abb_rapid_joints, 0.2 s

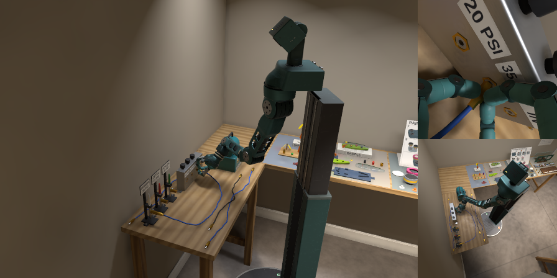R joints 65 20 66 42 -90 4, 416 -388 905, 69 -34 -64, -10 -92 39, 7, tips 0 -17 137, 4 2 132, -12 7 137. Torso joints 805. Base. Camera 418 1358 1930, -3 -90 -43, -100 3 1
MoveAbsJ [65.4,20.3,65.8,42.3,-90.0,3.8], vmax, fine, tool0;
g_MoveTo 7.2;
Set_thumb [0.0,-17.4,137.2];
Set_index [4.0,2.3,132.4];
Set_middle [-11.9,6.9,136.7];
Set_torso [805.5];
Set_base [0.0,0.0,0.0];

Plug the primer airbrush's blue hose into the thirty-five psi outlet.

MoveAbsJ [65.4,20.5,65.5,42.3,-89.9,3.8], vmax, fine, tool0;
g_MoveTo 0.0;
Set_thumb [0.0,-4.4,129.3];
Set_index [-4.0,-2.7,125.4];
Set_middle [4.1,-2.1,123.7];
Set_base [-0.2,0.0,0.0];
